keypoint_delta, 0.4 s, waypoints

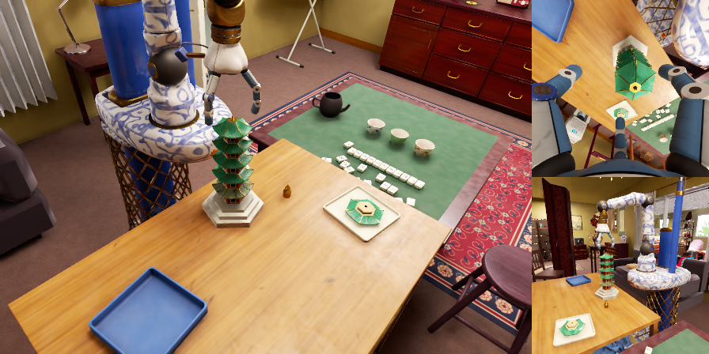R -71 404 718, -3 100 -5, 43 6 90, 117, tips 0 -67 147, 58 33 147, -58 33 146. Base. Camera 757, 3 64 76, 100 -5 0

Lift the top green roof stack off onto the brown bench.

R500597500500500496502500505t500500500i500500500m500500500
